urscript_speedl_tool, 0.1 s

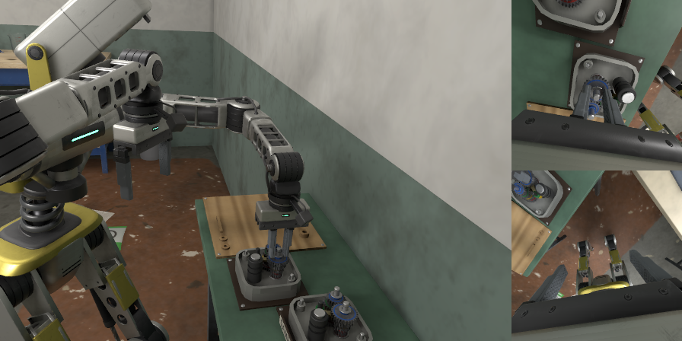R -189 333 690, 0 100 0, -37 0 -93, 110. L 81 532 763, 0 100 0, -97 0 -23, 22. Base. Camera 621, 2 40 92, 100 -5 0

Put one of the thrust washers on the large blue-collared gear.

speedl(in_tool([0.000, 0.000, 0.000, 0.00, 0.00, 0.00]), a=5) # right
rq_move(0) # right
speedl(in_tool([-0.001, 0.001, 0.003, 0.00, 0.00, 0.00]), a=5) # left
rq_move(181) # left
set_base([0.000, 0.000, 0.00])
